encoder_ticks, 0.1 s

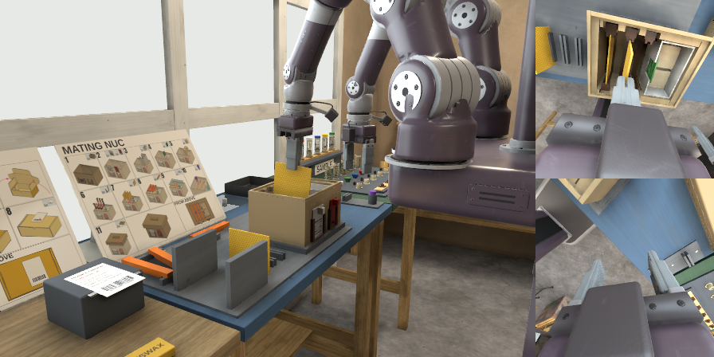R joints 8 11 36 108 0 25 -73, 370 -235 156, 0 0 -100, 90 -43 0, 70. L joints -27 24 22 95 -4 36 35, 434 6 193, 7 1 -100, 7 -100 -1, 2. Torso joints 756. Base. Camera -121 855 379, 58 -78 -21, -80 -60 -1
2143,2169,2463,3282,2048,2327,1220,70,1737,2322,2298,3124,2001,2458,2442,2,756,0,0,2048

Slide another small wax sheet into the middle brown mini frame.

2143,2169,2463,3282,2048,2328,1220,70,1752,2358,2284,3089,2036,2497,2398,0,756,0,0,2048
